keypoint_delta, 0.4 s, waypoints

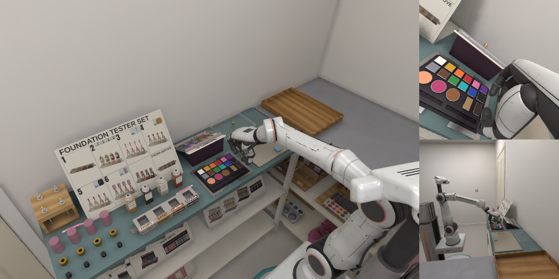R 135 865 875, 0 100 8, -57 -6 82, 17, tips 24 39 155, 25 94 157, 9 62 105, -14 57 92, -31 56 82. Base. Camera 930, 0 66 75, 100 0 0

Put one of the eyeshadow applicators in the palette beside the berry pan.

R500495501501500499501500499t500499500i500500500m500500500r500500501l501500502 B500500500
